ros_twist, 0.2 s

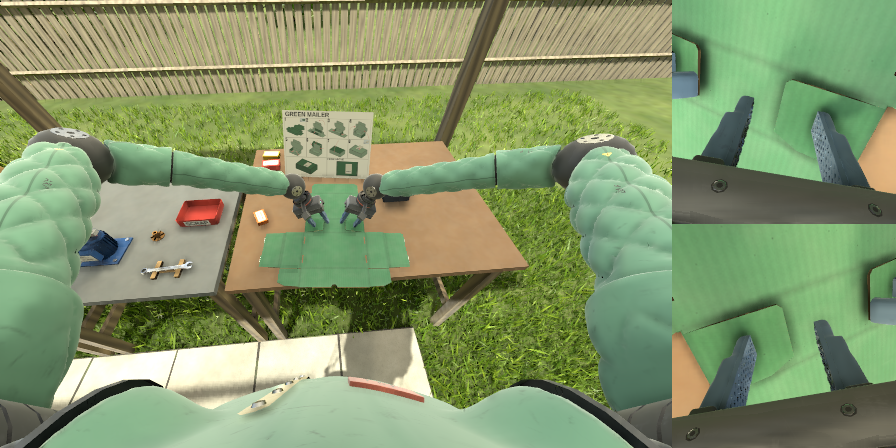R 749 -52 33, 0 40 -92, 0 92 40, 50. L 750 65 33, 0 -41 -91, 0 91 -41, 50. Base. Head 0 50. Camera 150 0 754, 63 0 -77, 0 -100 0

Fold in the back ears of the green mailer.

right_twist: {linear: {x: -0.016, y: -0.004, z: 0.018}, angular: {x: 0.00, y: -0.01, z: 0.00}}
right_gripper: {position: 0.050}
left_twist: {linear: {x: -0.018, y: 0.009, z: 0.023}, angular: {x: 0.00, y: -0.01, z: 0.00}}
left_gripper: {position: 0.050}
cmd_vel: {linear: {x: -0.003, y: 0.000}, angular: {z: 0.00}}
head: {pan: 0.00, tilt: 0.00}
